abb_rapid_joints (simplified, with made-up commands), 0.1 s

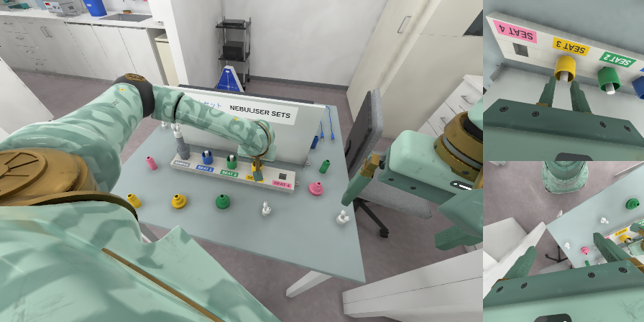R joints 125 23 -97 117 146 -99 114, 344 -48 330, 0 0 -100, -12 99 0, 110. L joints 84 52 -102 113 72 -89 123, 498 278 94, 41 19 -89, -43 90 0, 29. Torso joints 361. Base. Head 39 48. Camera 120 50 576, 52 42 -74, 63 -78 0
T_ROB_R: MoveAbsJ [125.2,22.8,-97.3,116.7,146.5,-98.8,114.0], v10, fine, tool0;
T_ROB_R: g_MoveTo 110.0;
T_ROB_L: MoveAbsJ [83.5,52.2,-101.7,112.7,72.2,-89.0,123.0], v10, fine, tool0;
T_ROB_L: g_MoveTo 28.8;
Set_torso [361.2];
Set_base [0.0,0.0,0.0];
Set_head [38.8,48.0];

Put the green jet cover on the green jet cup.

T_ROB_L: MoveAbsJ [85.4,54.4,-101.0,116.2,77.6,-91.9,124.8], v150, fine, tool0;
T_ROB_L: g_MoveTo 31.3;
